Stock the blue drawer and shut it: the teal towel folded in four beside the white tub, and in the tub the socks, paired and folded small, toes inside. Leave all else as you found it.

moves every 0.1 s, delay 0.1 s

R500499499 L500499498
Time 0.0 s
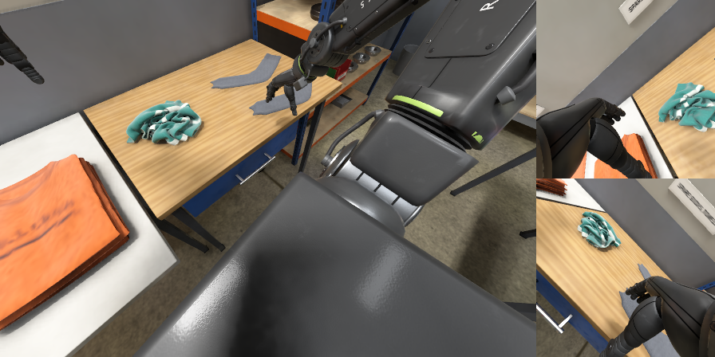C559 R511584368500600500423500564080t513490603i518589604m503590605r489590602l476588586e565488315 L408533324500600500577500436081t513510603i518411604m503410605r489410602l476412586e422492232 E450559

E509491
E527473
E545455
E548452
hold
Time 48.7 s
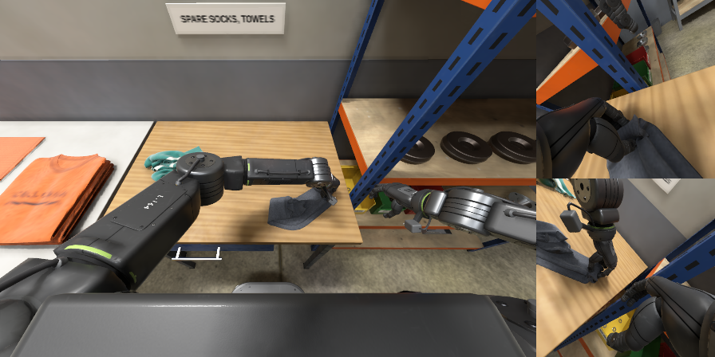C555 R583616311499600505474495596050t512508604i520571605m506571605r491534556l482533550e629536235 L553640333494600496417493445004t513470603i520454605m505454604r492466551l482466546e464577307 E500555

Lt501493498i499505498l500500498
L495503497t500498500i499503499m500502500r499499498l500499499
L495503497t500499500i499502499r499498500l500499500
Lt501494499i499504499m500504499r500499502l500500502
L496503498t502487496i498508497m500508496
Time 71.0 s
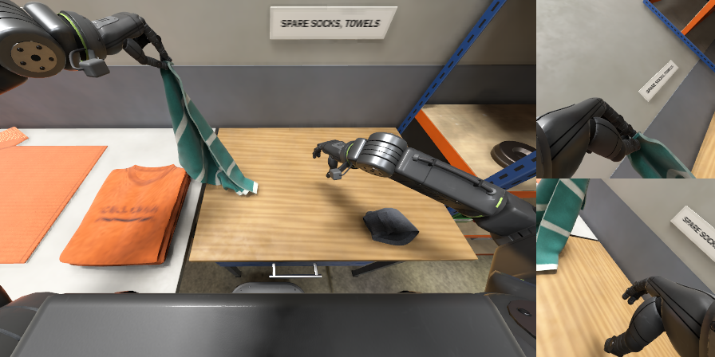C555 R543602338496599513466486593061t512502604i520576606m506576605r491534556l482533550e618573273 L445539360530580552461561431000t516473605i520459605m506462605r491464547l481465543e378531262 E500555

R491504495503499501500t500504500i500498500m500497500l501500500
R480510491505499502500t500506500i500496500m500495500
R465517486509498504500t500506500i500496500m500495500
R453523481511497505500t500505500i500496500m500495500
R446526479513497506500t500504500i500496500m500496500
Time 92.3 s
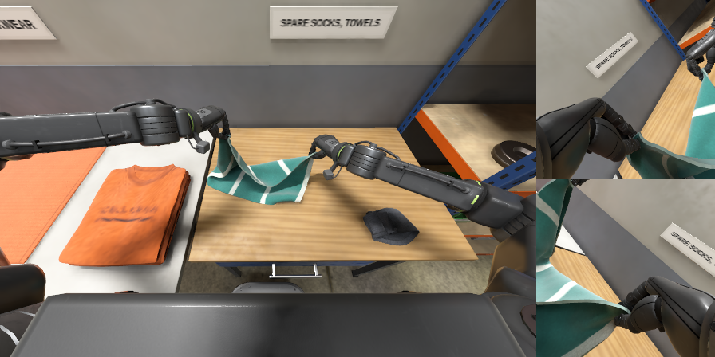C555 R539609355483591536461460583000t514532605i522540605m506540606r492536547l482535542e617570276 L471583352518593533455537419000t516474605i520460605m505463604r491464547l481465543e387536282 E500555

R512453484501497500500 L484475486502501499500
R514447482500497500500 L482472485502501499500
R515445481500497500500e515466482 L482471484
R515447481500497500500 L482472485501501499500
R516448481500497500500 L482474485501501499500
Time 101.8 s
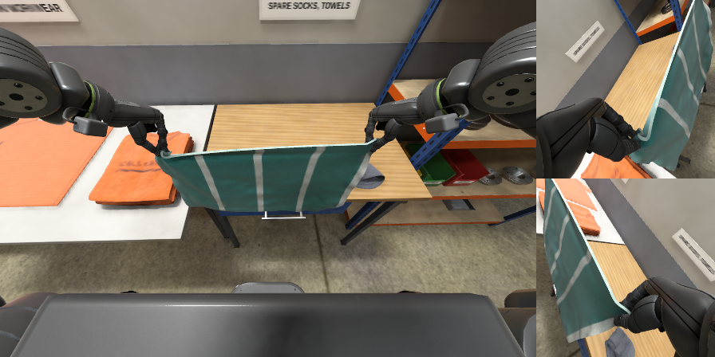C555 R557567320503600492451508587000t514532605i523541605m506539605r492536547l482535542e627544263 L444567318497600493454492411000t516474605i520460605m505463604r491464547l481465543e375534256 E500555

R501548480494500496500e504505489 L495548479m498508495
R502552481 L497552481497500502500
R502547484 L498547484
R502537488 L499537488
R502523492 L499523493
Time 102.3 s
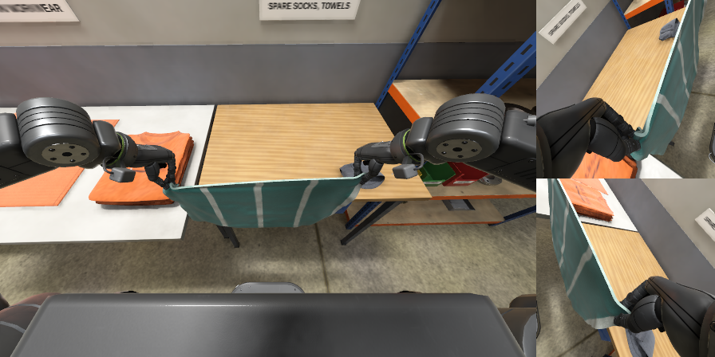C555 R557587313508599485452517586000t515533605i523541605m506539605r492536547l482535542e628546259 L442587311493599485456483412000t517474605i520460605m505464604r491464547l481465543e374540253 E500555

L499511496
hold
hold
hold
hold
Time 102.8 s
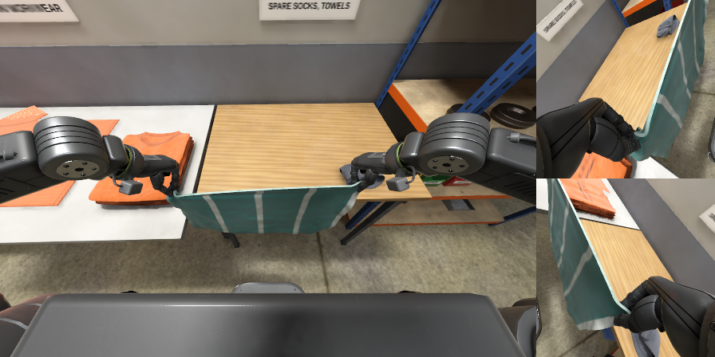C555 R557591312508599485452517586000t515533605i523541605m506539605r492536547l482535542e629548258 L443591309493599485455483412000t517474605i520460605m505464604r491464547l481465543e373542252 E500555

hold
hold
hold
hold
hold
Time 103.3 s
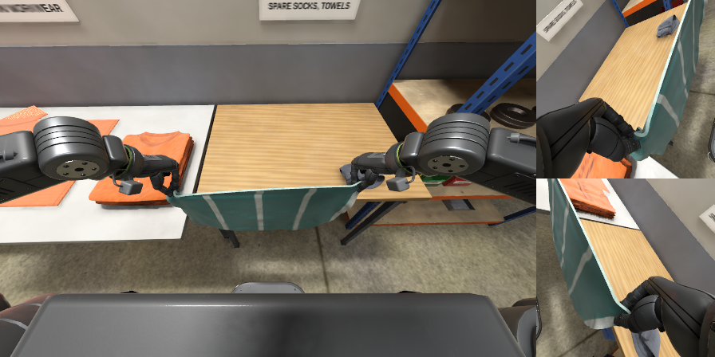C555 R557591312508599485452517586000t515533605i523541605m506539605r492536547l482535542e629548258 L443591309493599485455483412000t517474605i520460605m505464604r491464547l481465543e373542252 E500555

hold
hold
hold
hold
hold
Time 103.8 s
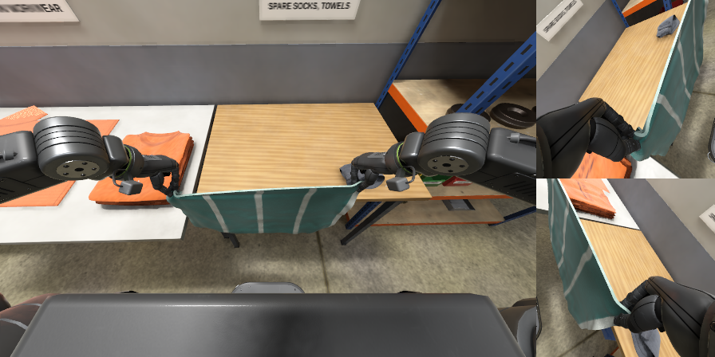C555 R557591312508599485452517586000t515533605i523541605m506539605r492536547l482535542e629548258 L443591309493599485455483412000t517474605i520460605m505464604r491464547l481465543e373542252 E500555

R505500505 L506501506
R508500512501500500500 L513501513501500500500
R509501522502501501500 L516502523502499500500e509483531
R508502531503502501500 L514502530503499499500e512482531
R505503538504502502500 L509502538505498499500
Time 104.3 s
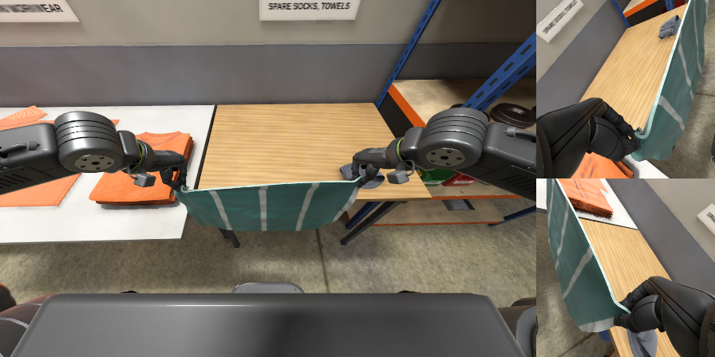C555 R559591317508599486452516586000t515533605i523541605m506539605r492536547l482535542e628548258 L447591315493599485456484412000t517474605i520460605m505464604r491464547l481465543e375539259 E500555

R503503543505502503500 L505503543506497498500
R502504549507502503500 L502504549507496498500
R501505554508503503500 L500506553508496497500
R500507558509503504500 L499507558509495497500
R500509560509503504500e486506530 L498509560510494496500e516500529
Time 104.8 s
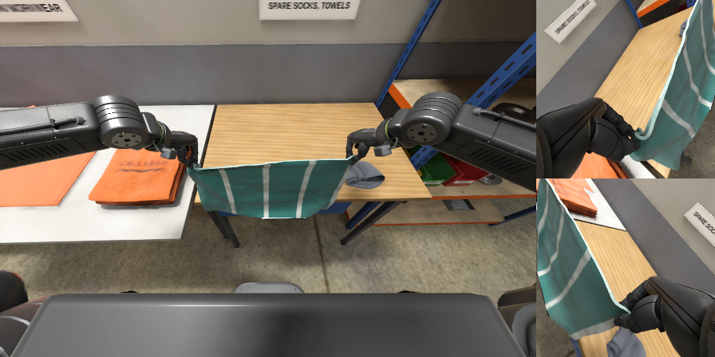C555 R560593335504600492454509589000t514533605i523541605m506539605r492536547l482535542e625550267 L449593332496600492459491409000t516474605i520460605m505464604r491464547l481465543e380535271 E500555

R500511561509502504500 L498511561510494496500e518500530
R500513561509502504500 L498512561510494497500
R500515561510503503500 L498514561509495497500
R500517561510503503500 L499516561509496497500
R500518561509503503500 L498518561509497497500
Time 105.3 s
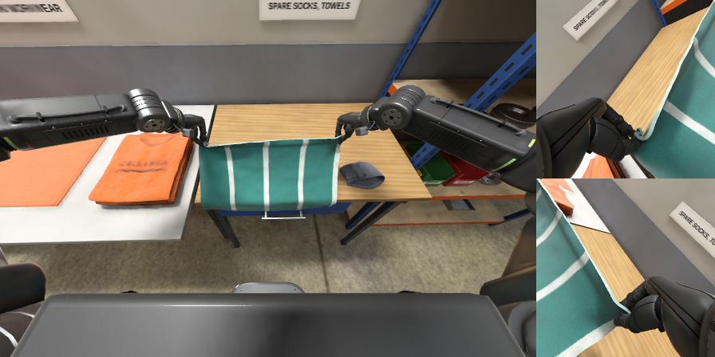C555 R559599364497600504458495591000t514533605i523541605m506539605r492536547l482535542e618553280 L448599361501600505468505406000t516474605i520460605m505464604r491464547l481465543e388535283 E500555

R500518559509502503500 L498519559510497498500e528513531
R500516550508502503500e474511527 L498516550509498498500e526514528
R501513538507502502500 L499512538507498499500e521512520
R501507522 L499506522e514508513
L499502510
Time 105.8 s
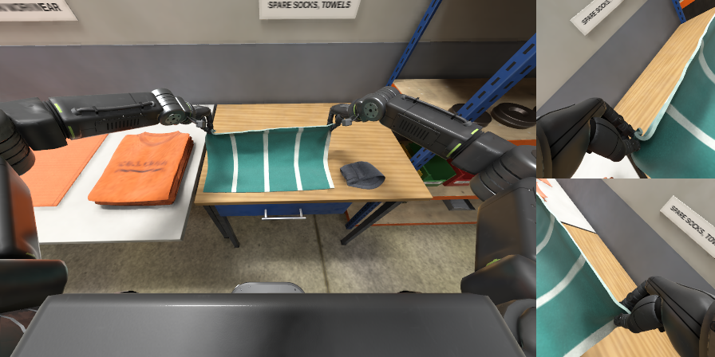C555 R559605384493599513460485591000t514533605i523541605m506539605r492536547l482535542e607558292 L447605382504599514471514405000t516474605i520460605m505464604r491464547l481465543e398540295 E500555

hold
R501499500
L500499499501500500500
hold
hold
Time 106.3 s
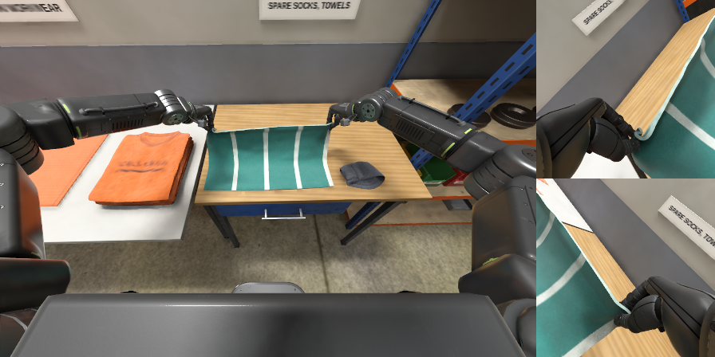C555 R559606387493599516461483591000t514533605i523541605m506539605r492536547l482535542e606559293 L447606385504599516471517406000t516474605i520460605m505463604r491464547l481465543e400541296 E500555

hold
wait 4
R500499497500501500500 L500500497500502500500
R501499489502507501500 L499499489502511499500
R502500480504514501500 L498500478504520498500
R502504471506516502500 L497503468506523496500
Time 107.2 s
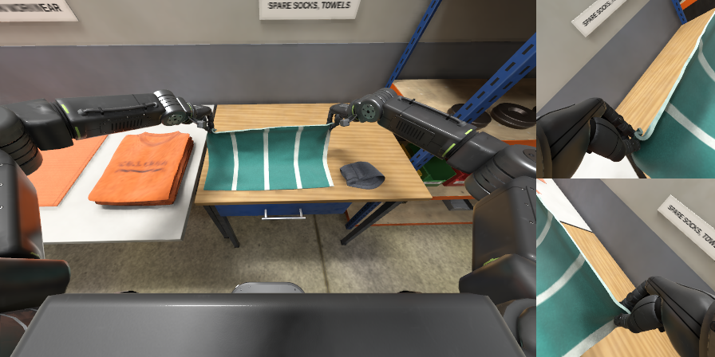C555 R559606387494599516462483591000t514533605i523541605m506539605r492536547l482535542e606559292 L447606385505599516470517406000t516474605i520460605m505464604r491464547l481465543e399541296 E500555

R501509465507515502500 L496509462506521496500
R501517460507511502500 L497518458506516496500
R501523458507508502500 L499525456506512496500
R502529457506505502500 L501530455505507496500
R502533457505502502500 L501533455504504496500
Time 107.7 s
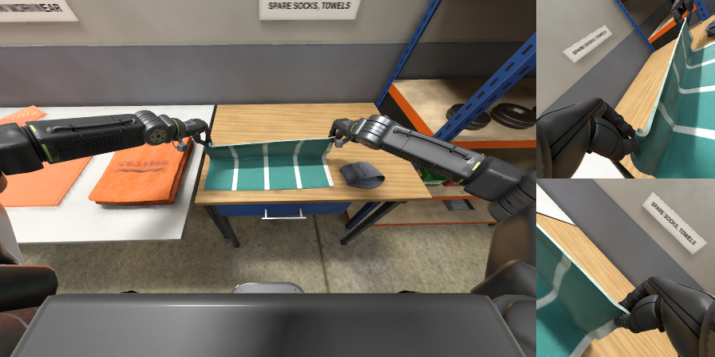C555 R560611373496596527483473595000t514533605i523541605m506540606r492536547l482535542e615564282 L447611370515596523445527421000t517474605i520459605m505464604r491464547l481465543e389545285 E500555

R501534460504501501500 L501534458503502497500
R501534465504500501500 L500534464503501497500
R501533473 L500533472
R501531480e501511490 L500531479502500499500
R501530485e499510495 L500529484
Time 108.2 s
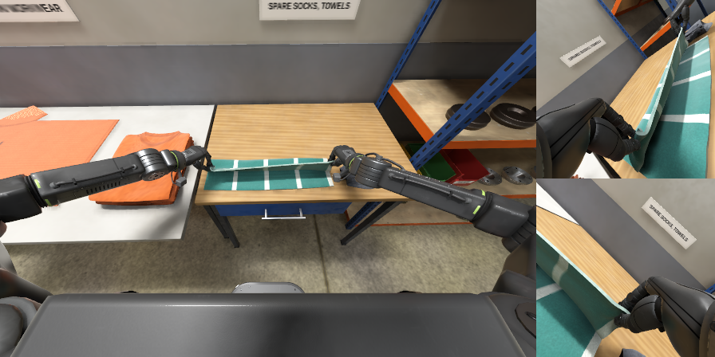C555 R560625358494594534486466593000t514533605i523541605m506540606r492536547l482535542e619571271 L447625355520594527444533425000t517474605i520459605m505464604r491464547l481465543e382561273 E500555

R501528488 L500527487
R501519491 L500519491
hold
hold
R500501499
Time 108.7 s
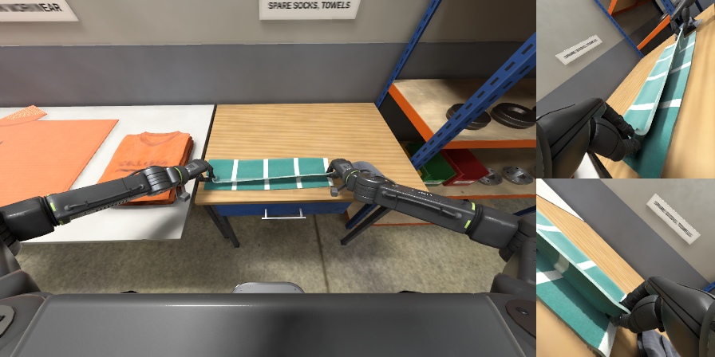C555 R561634353494594534485466593000t514533605i523541605m506540606r492536547l482535542e619574269 L447634350521594528444534425000t517474605i520459605m505464604r491464547l481465543e382569269 E500555

hold
hold
R501500499 L499500498
R502499498t501521491i495492496m498493495r500500501l500500501 L499500497t498479493i497509496m499504497r500500501l501501501
R503499497t499505497i497502500m499505499r500497503l501499504 L499500496t497491497i500497500m500492500r500500503l501502502
R503499496t499491499i498514500m500516500r500498505l501497505 L499500496t496503499i501485500m500483501r501502507l500501504
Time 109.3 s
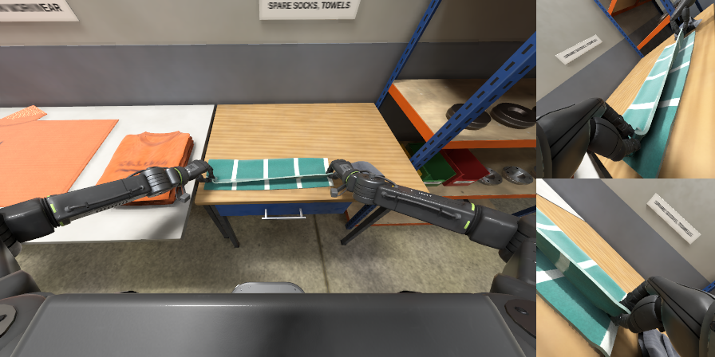C555 R561635353494594534485466593000t514533605i523541605m505540606r492536547l482535542e619575269 L447635350521594528444534425000t517474605i520459605m505464604r491464547l482465543e382569269 E500555

R503500496t499486500i499514500m501516500r500498507l500499504 L499500496t495507500i501484501m500483501r501502507l501501506
R503499495t498495501i498503499m501505501 L499499495t496499501i500495499m499493501l500501504
R508498490t499497500i498502499m501505500l500500501 L497498488t499502500i499497499m500495500
R515495485t500496500i497506499m501509500l500500501 L495496480t500505500i499495499m500493500l500500501
R519489483497499499500t500490500i497512499m500516500r500500501l500500501 L495491478t500510500i499490500m500490500
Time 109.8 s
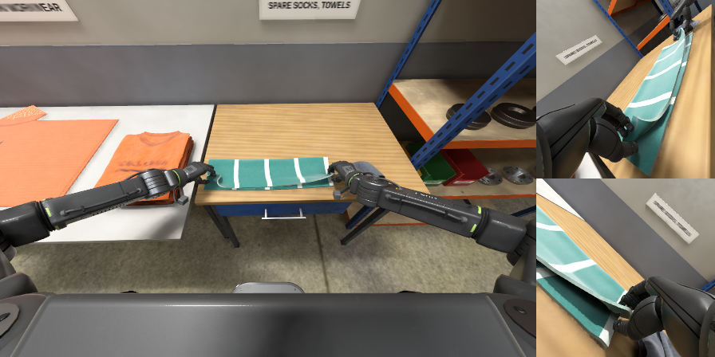C555 R563635350494594534485466593015t513526604i520554605m505553605r492533554l482533548e620574267 L446635347520594528444534425016t512475605i520446605m505447605r492466555l482467549e381569267 E500555

R521482485494497498500i498511498m500515500l500500501 L496485480t500508500
R522476489491496498500i498506499m500511500l500500501 L498480484i500496500
R522472493489495497500 L500476488
R523468494488495497500i499498500m501504500l501500501 L502471491499502501500
R524465494487494497500t500497500i500499500m501505500 L503467493498504501500t500502500i500498500m500498500
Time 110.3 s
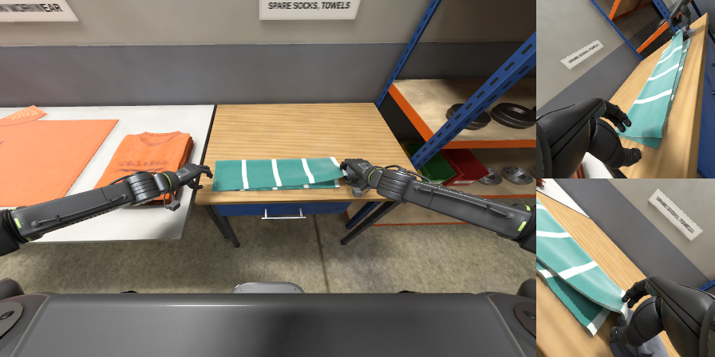C555 R572626345496597523480477595040t512516605i519570604m505568604r492533555l482533549e626564261 L445627340520594528444534425034t512484604i520437605m505438605r492466555l482467550e377565260 E500555

R526465492488495498500t500497500i500498500 L505465495496507503500t500508500i500493500m500492500
R529467490489496498500i500498501m500501501 L507464495495510505500t500513500i500487500m500487500
R533472487492497499500i501497501m500496501 L510463495493514507500
R535476485494498499500m500494501 L512464495491518509500
R532481485i501498500m500495500 L513468495491519508500
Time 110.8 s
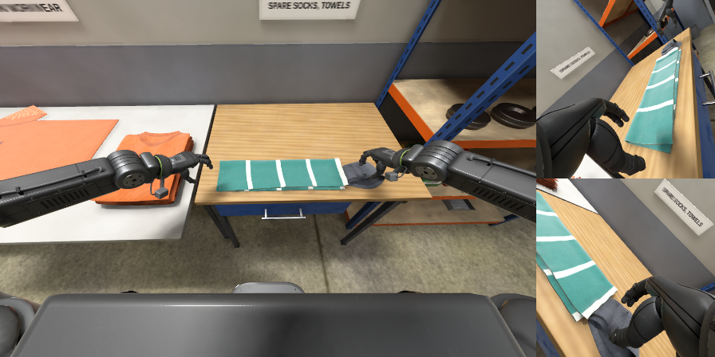C555 R585613341498600508474492596042t512513605i519567605m506569605r492533555l482533550e629553254 L447612338516597519432525431058t512495604i520425605m505425605r492466555l482467550e376554261 E500555

R526486487498500500500 L511475495492516507500
R515492491 L507484496495511504500
R507496495
hold
hold
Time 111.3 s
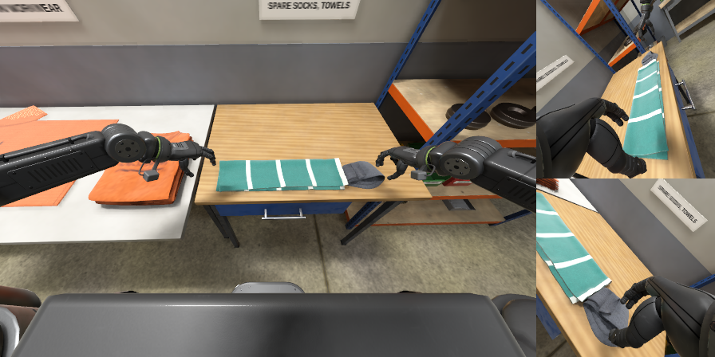C555 R593608337498600505473494596039t512513605i520565605m506566605r492533555l482533550e630549246 L450605336511599508419514443060t512497604i520424605m505424605r492466555l482467550e377550266 E500555

hold
B503500500
B514500501
B527500502
B538500503
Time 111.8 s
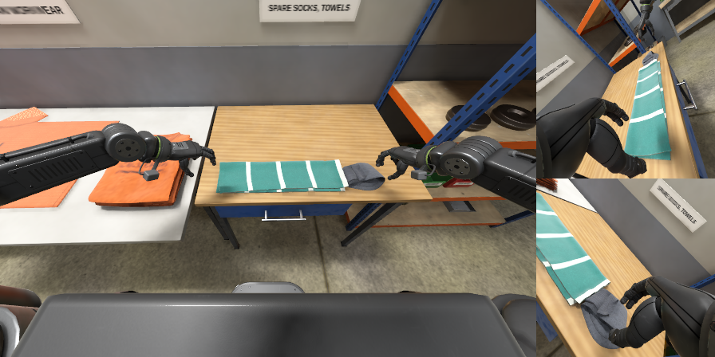C554 R593608338499600506473494596039t512513605i520565605m506566605r492533555l482533550e630549247 L450604337511599509419514443060t512497604i520424605m505424605r492466555l482467550e377551267 E500555

B545500503
B547501503
B542501503
B533500502
B521500501
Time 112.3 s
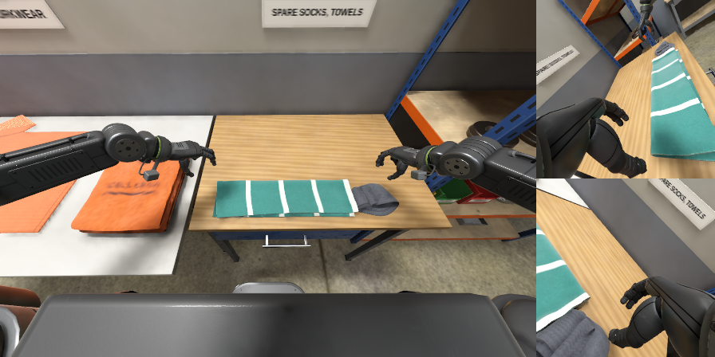C555 R593609337498600505473495596039t512513605i520565605m506566605r492533555l482533550e630549244 L450605336511599507419513443060t512497604i520424605m505424605r492466555l482467550e377550265 E500555

hold
hold
hold
hold
hold
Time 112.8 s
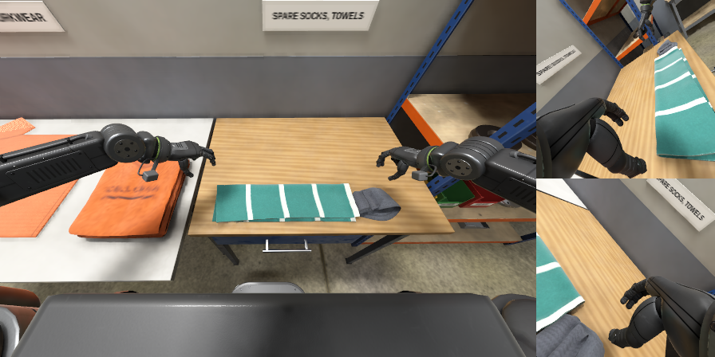C555 R593608337499600506473494596039t512513605i520565605m506566605r492533555l482533550e631549246 L450604336511599508419514443060t512497604i520424605m505424605r492466555l482467550e377550267 E500555

L500501502
hold
hold
hold
hold
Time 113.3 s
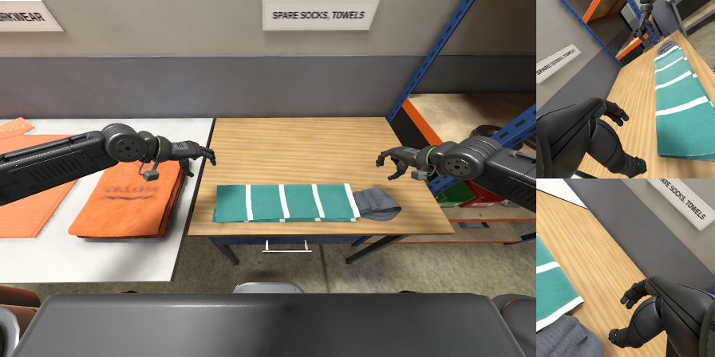C555 R593608337499600505473495596039t512513605i520565605m506566605r492533555l482533550e631549246 L451605336511599508419514443060t512497604i520424605m505424605r492466555l482467550e377550266 E500555

hold
R489500499500497500500t500496500i500504500m500504500 L497500498500499500500
R476501497500493499500t500490500i500510500m500510500 L493499496500498500500
R459503495499488499500t500485500i500515500m500515500 L489499494500496500500
R447504495499484499500t500482499i500517500m500517500 L486499493500495500500
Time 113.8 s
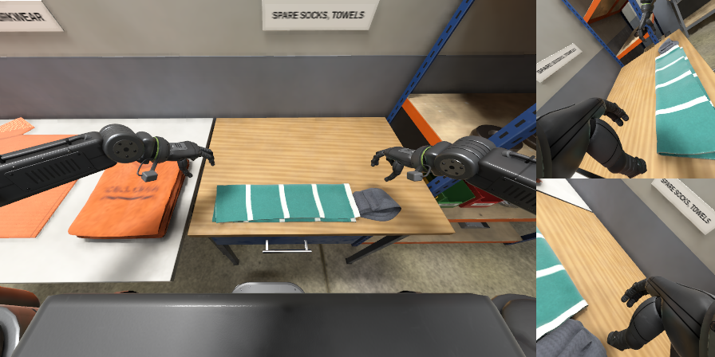C555 R590608337499600505470495595047t512510605i520569605m506570605r492533555l482533550e630550247 L450605336511599508420514442060t512497604i520424605m505424605r492466555l482467550e377550265 E500555

R438505494499481499500 L483500492500494500500
R435505494499480499500 L482500492500494500500
R435505494499480499500 L482500491500494500500
R435504494498480499500 L483499491500494500500
R435505494498481499500e482514544 L483499491500494500500
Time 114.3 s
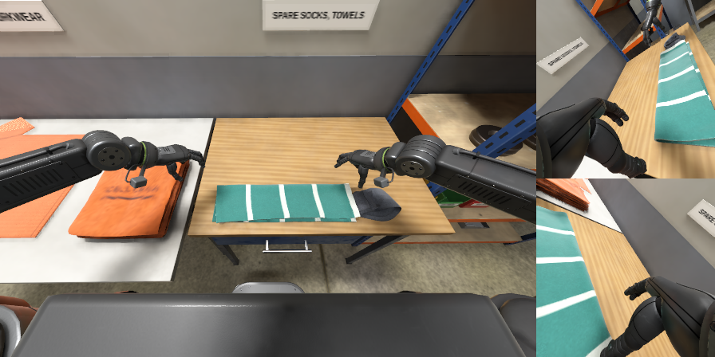C555 R565611335500600503446497584080t512492604i520586605m506586605r492533555l482533550e628555259 L443605333511599509425514436060t512497604i520424605m505424605r492466555l482467550e375550258 E500555

R435505494498481499500 L483499492500494500500
R435505494499480499500 L483500492500494500500
R435504494499480499500 L483500492500494500500
R435505493499480499500 L483499491500494500500
R435505493499481499500 L483499491500494500500
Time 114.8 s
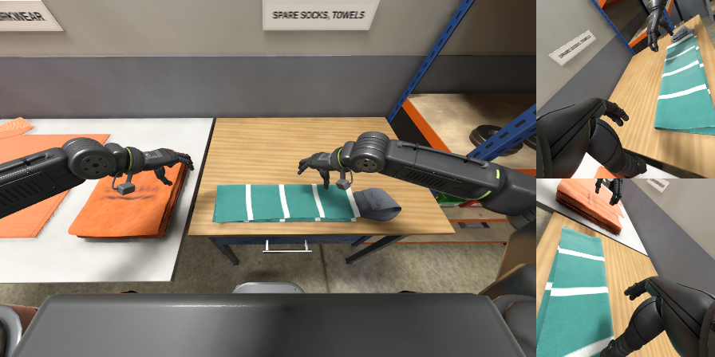C555 R534613332502600500422501562080t512492604i520586605m506586605r492533555l482533550e618562279 L435604329510599510432514428060t512497604i520424605m505424605r492466555l482467550e373549250 E500555

R436506493499481499500 L484499491500494500500
R436506494499481500500 L484500491500494500500
R436508494499482500500e450509538 L483500492500494500500
R437510494499483500500 L484500492500494500500
R437513494500484499500 L484499492500494500500
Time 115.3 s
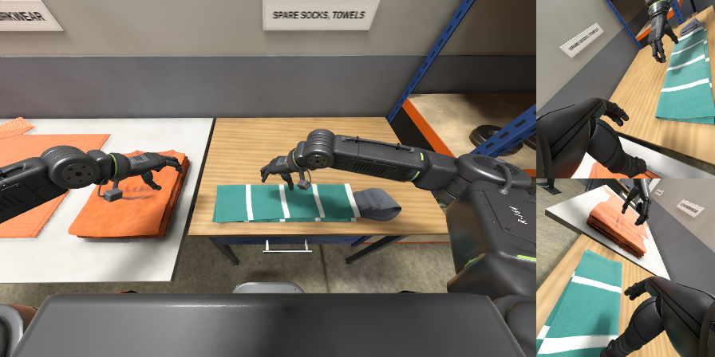C555 R506617330504600499408504538080t512492604i520586605m506586605r492533555l482533550e599568297 L427604326509599511438514423060t512497604i520424605m505424605r492466555l482467550e372549242 E500555

R438514494500484499500 L484499491500494500500
R438515493500484499500 L484499491500494501500
R438515493500485500500 L484499492500494501500
R438516494501485500500 L485499492500494500500
R440516494501486500500 L485499492500495500500
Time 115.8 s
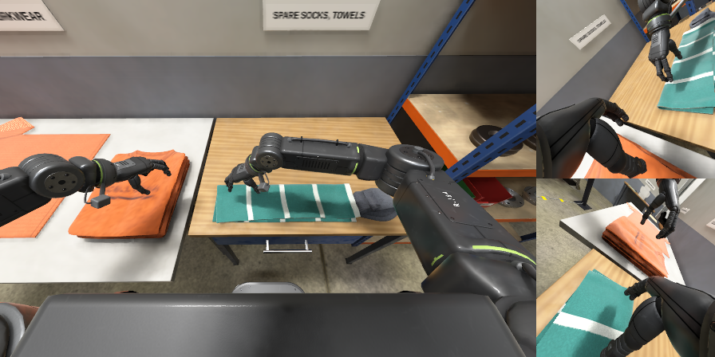C555 R479623327506600498401506515080t512492604i520586605m506586605r492533555l482533550e574572308 L420605323508599512446514417060t512497604i520424605m505424605r492466555l482467550e372548234 E500555

R449514495501488499500e445504504 L487499493500495500500
R461510496501491500500 L491499494
R477505497501494500500 L495499496500498500500
R490502499
hold
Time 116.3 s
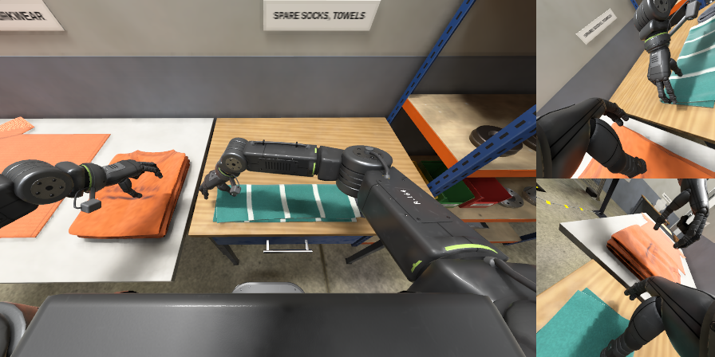C555 R461628326508600500400508499080t512492604i520586605m506586605r492533555l482533550e553574310 L416605321507599512450514414060t512497604i520424605m505424605r492466555l482467550e373547229 E500555

R501500499500500501500
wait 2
R501499499
hold
R502499500 L502499499
hold
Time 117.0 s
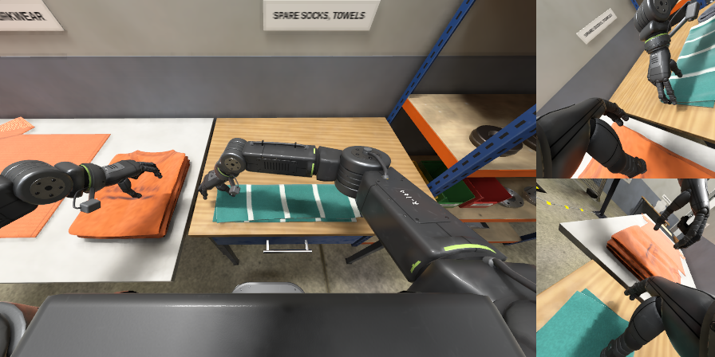C555 R460628326507600500400507499080t512492604i520586605m506586605r492533555l482533550e552575310 L415605321507599512450514414060t512497604i520424605m505424605r492466555l482467550e373547229 E500555

hold
L502499499
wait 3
R501505499
R501515498
R501525498
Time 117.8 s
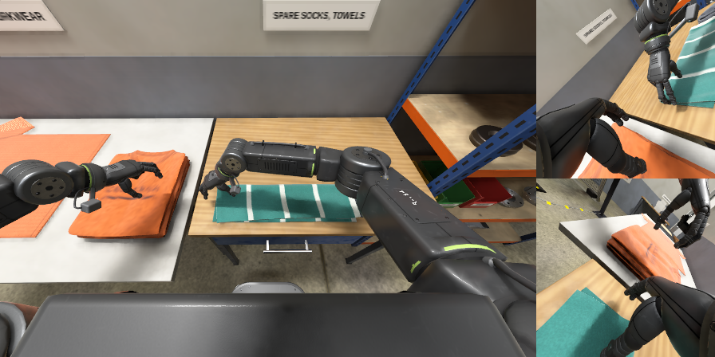C555 R460629326507600500400507499080t512492604i520586605m506586605r492533555l482533550e552575310 L416605321507599512450514414060t512497604i520424605m505424605r492466555l482467550e373547229 E500555

R502530498
R502526498
R502518498
R501510499
R502507499
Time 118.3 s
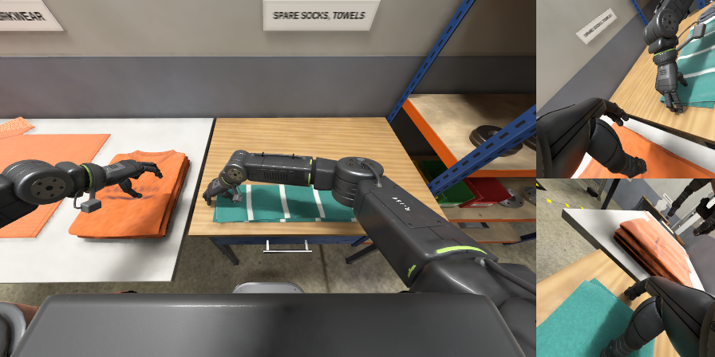C555 R460639326506600500400506499080t512492604i520586605m506586605r492533555l482533550e551580307 L416605321507599512450514414060t512497604i520424605m505424605r492466555l482467550e373547229 E500555

Rm500501501
R502505499t501501501
R502504500t501509501i500495500m500492501
R503504500t501515501i500489500m500487501
R504503499t501511501i500489500m500486501
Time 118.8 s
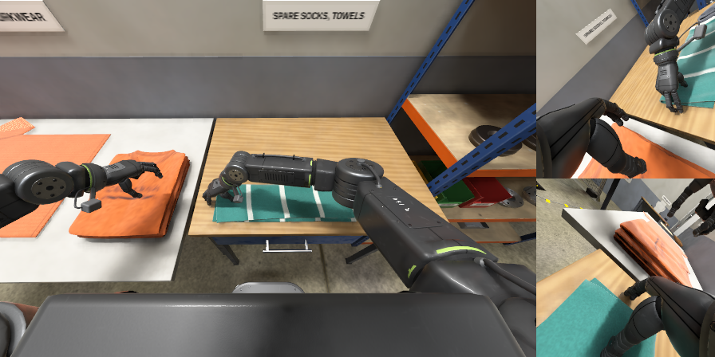C555 R460639326505600500400505499078t512493604i520583606m506586604r492533555l482533550e551581307 L416605321507599512450514414060t512497604i520424605m505424605r492466555l482467550e373547230 E500555

R506503499t500508500i500489500m500486501
R506504499t500496499i500488500m500487500
R506504499i500488500m500488501
R506503499i500488500m500488500
R506503499i500488500m500488500
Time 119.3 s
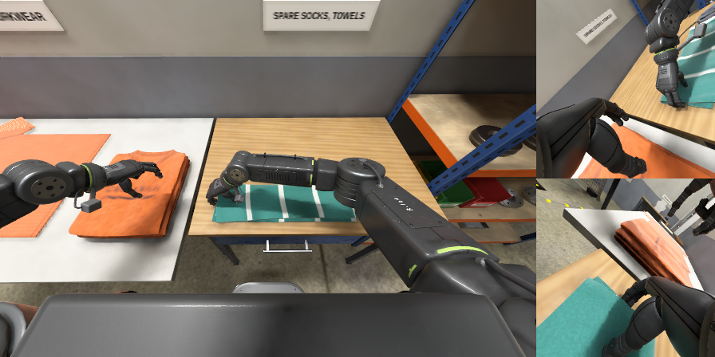C555 R461639326506600500400506499062t512496604i520572605m506569605r492533555l482533550e552581307 L416605321507599512450514414060t512497604i520424605m505424605r492466555l482467550e373547230 E500555

R506503500t501499500i500488500m500488500
R506504500i500488500m500488500
R507504500i500487500m500495500
R507504499i500487499m500494499
R507503499t501507501i499496499m500498499
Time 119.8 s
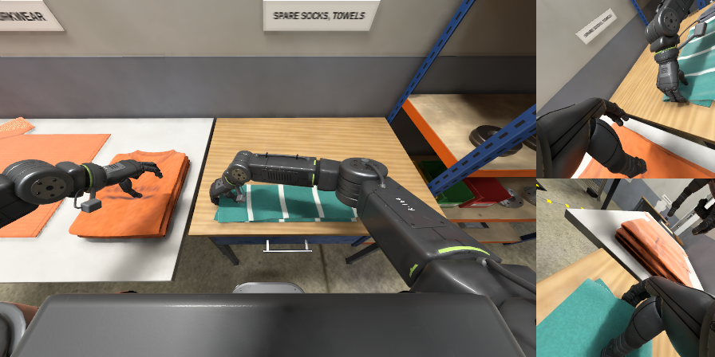C555 R463639326506600500400506499049t512494604i521558606m506553605r492533555l482533550e553581307 L416605321507599512450514414060t512497604i520424605m505424605r492466555l482467550e373547230 E500555

R507503499t501517502i498494498m499493498r500501498l500500499
R506503500t501526501i498493497m499491496r500500497l500500498
R505503500t501526500i499491497m499491496
R504503499t501523499m500494497r500500498l500500498
R503504499t501519498i500497499m500497499r500500498l501500498
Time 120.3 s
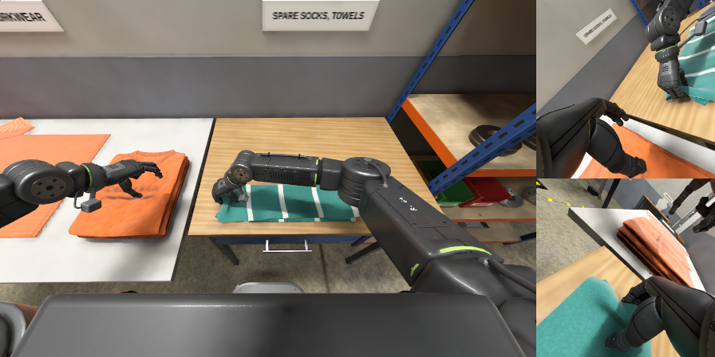C555 R465639326508600500400508499024t512507606i519546603m505542601r492533553l482533548e554581308 L416604321507599512450514414060t512497604i520424605m505424605r492466555l482467550e372547230 E500555

R503504499t502517497i499496499m500496499r500500498
R503503499t502522495i499489499m499489499r500500498l500500498
R504503499i499489499m499489499r500500498
R504503499t502519495i498490498m499490498r500500498l500500498
R504503499t503521494i497491497r500501498
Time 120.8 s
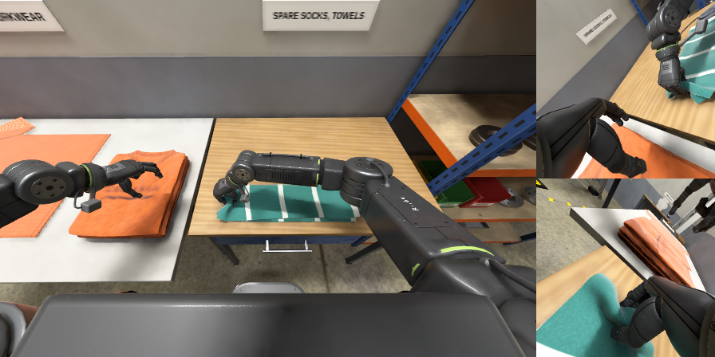C555 R466639326508600500400508499007t512517604i519538603m505535602r492533550l482533545e555581308 L416605321507599512450514414060t512497604i520424605m505424605r492466555l482467550e373547230 E500555

R505504499t503521495l500501498
R506504499t502517497i499494498m499496499r500501499
R506503499t502513498i498497499m500497500r500501499
R507503499t502511498i499499499m500499500l500501499
R506504500t501509499i499499500m499499500r499501499l500501500
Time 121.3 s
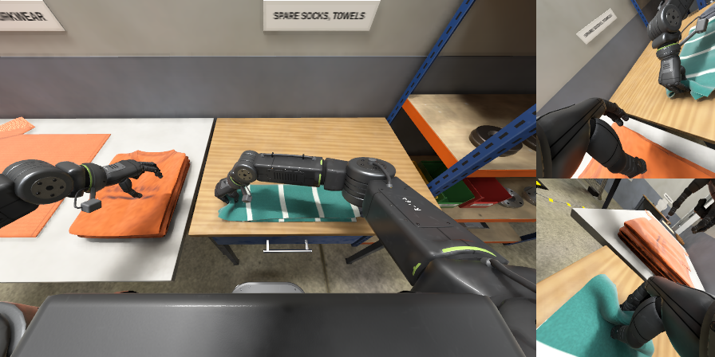C555 R467639326507600500400507499006t512517604i520536603m505536604r492534548l482534543e557581308 L416605321507599512450514414060t512497604i520424605m505424605r492466555l482467550e373547230 E500555

R506504500t501507499i500499500m499499500r499501500l500500501
R506503499t501505500m499499500r500500502l501499502
R506504499t501510499i498497499m500496498r500500503l501499503
Rt502517496i497494497m499492495r500500502l501499502
Rt503523493i496491495m498489493r500500499l500501500
